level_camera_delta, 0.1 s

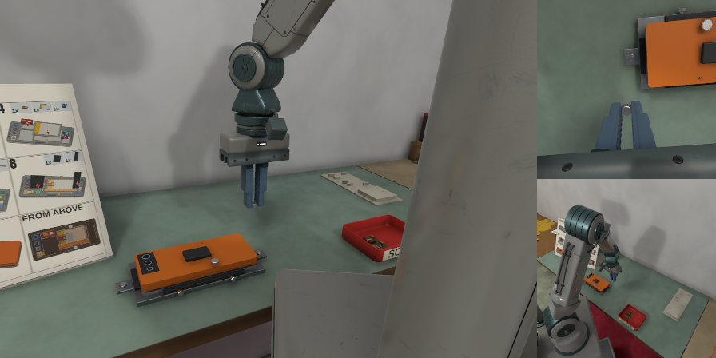R -14 240 550, 1 100 -1, -89 1 -46, 10. Base. Camera 325, 2 34 94, 100 -5 0

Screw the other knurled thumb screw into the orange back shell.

R459507468500447500497 B500500500
